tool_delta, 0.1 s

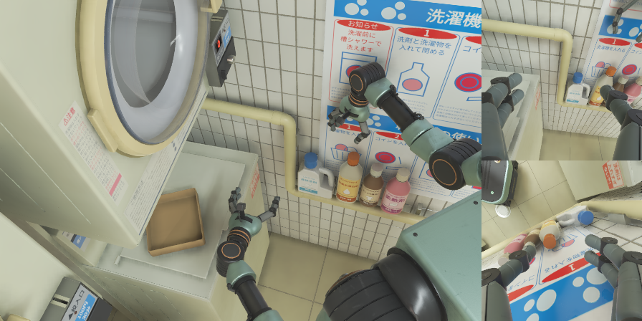R 197 1088 832, -15 99 2, -73 -13 67, 62, tips 0 -42 146, 12 37 147, -12 37 147. L -83 1102 627, 27 31 91, 96 -5 -27, 100, tips 0 59 147, 12 -58 148, -12 -58 148. Camera 2141, -10 82 57, 99 12 0

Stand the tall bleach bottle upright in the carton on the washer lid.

R492494527502493484494t500505499i500493499m500493499 L497512533499495507509t500505498i500496499m500496499
